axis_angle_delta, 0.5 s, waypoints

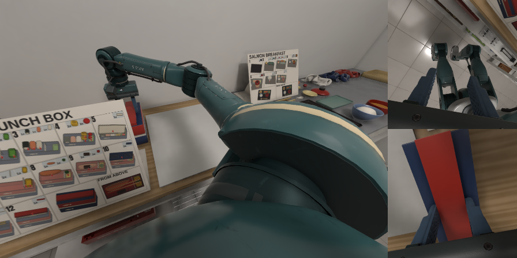R 591 -280 124, 0 1 -100, 53 85 1, 40. L 282 234 221, -4 -27 -96, -12 -95 28, 50. Base. Head -53 42. Camera 80 -67 444, 45 -59 -67, -80 -60 0

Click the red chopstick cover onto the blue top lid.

right position: -0.1 0.0 -0.2; rotation: -0.97 0.10 0.21 0.1; gripper: 3.0
left position: 0.0 0.0 0.0
base: 0.0 0.0 0.0
